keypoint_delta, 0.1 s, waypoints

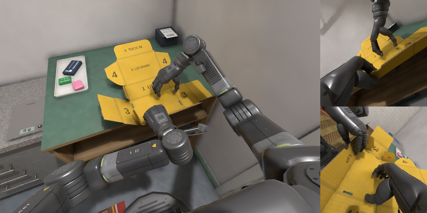R 37 487 465, 1 100 -1, -95 1 -30, 63, tips 15 8 124, 21 86 125, 4 85 125, -13 86 121, -28 88 109. L -6 498 330, -18 89 42, 34 46 -82, 0, tips 17 -40 125, 26 -52 125, 4 -52 125, -12 -51 122, -28 -50 109. Base. Head -19 49. Camera 1367, 1 79 62, 100 -1 0

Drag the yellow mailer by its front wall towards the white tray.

R497500501505499499495499502t500500500i500500500m500500500r500500500l500499500 L490500504504501501505501501t502470485i494515493m501507496r501505498l500500500 B500500500
